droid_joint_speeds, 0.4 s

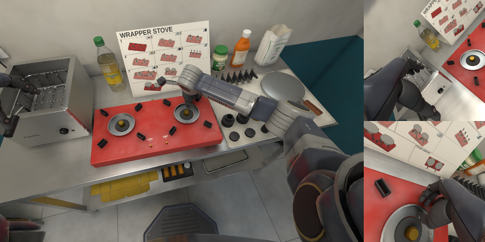R joints 22 60 -81 76 31 -81 68, 570 -94 77, -15 0 -99, 96 -26 -14, 21, tips 15 29 125, 24 66 125, 6 64 125, -10 41 66, -21 39 59. L joints 86 73 -57 108 80 -89 2, 421 381 311, 0 0 -100, -98 20 0, 96, tips 15 12 123, 21 -106 124, 4 -106 125, -13 -107 122, -28 -104 102. Torso joints 719. Base. Head -7 57. Camera 102 -7 666, 54 -7 -84, -12 -99 0

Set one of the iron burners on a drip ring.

[0.17, 0.12, 0.01, 0.27, 0.12, -0.13, -0.10, 0.48, 0.001, -0.032, 0.000, -0.003, 0.026, 0.001, 0.001, 0.035, 0.000, 0.000, 0.000, 0.000, 0.000, 0.000, 0.000, 0.01, 0.00, 0.00, 0.01, 0.00, 0.00, 0.00, 0.00, 0.000, 0.000, 0.000, 0.000, 0.000, 0.000, 0.000, 0.000, 0.000, 0.000, 0.000, 0.000, 0.000, 0.000, 0.000, 0.001, 0.000, 0.000, 0.000, 0.00, 0.00]
